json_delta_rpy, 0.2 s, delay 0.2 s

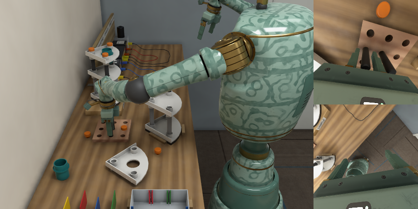R 419 -309 337, 27 0 -96, 0 -100 0, 110. L 542 304 45, -1 0 -100, 58 -82 0, 36. Base. Camera -344 1190 850, 51 -71 -48, -82 -58 -2

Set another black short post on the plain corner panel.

{"left": {"position": {"x": -0.2, "y": 0.1, "z": -0.6}}}
